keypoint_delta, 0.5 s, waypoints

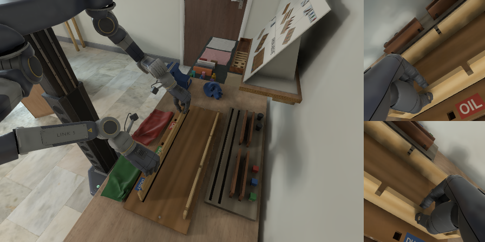R -106 622 324, 4 100 -2, 93 -5 -35, 0, tips 17 38 124, 18 56 126, 7 45 63, -10 43 55, -22 42 51. L 11 620 636, 5 100 -2, -94 5 35, 0, tips 15 -38 124, 16 -56 125, 7 -45 63, -11 -43 56, -22 -42 51. Base. Camera 720, 1 74 68, 100 -1 0

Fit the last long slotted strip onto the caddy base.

R501503501499499499499499499t503522491i502477489m500500500r500500500l500500500 L500503500496499501505499498t503479491i504520491m500500500r500500500l500500500 B500500500
